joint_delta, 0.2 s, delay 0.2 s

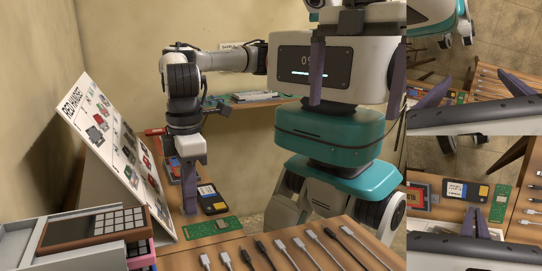R joints 93 9 -93 70 -86 89 -96, 522 -15 14, 0 0 -100, 39 92 0, 7. L joints 133 48 -91 121 131 -101 77, 293 179 219, 0 0 -100, 0 100 0, 128. Torso joints 284. Base. Camera 819 423 358, -58 -74 -34, -78 62 -4

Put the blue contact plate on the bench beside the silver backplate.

R508502504502505508500507 B500500500
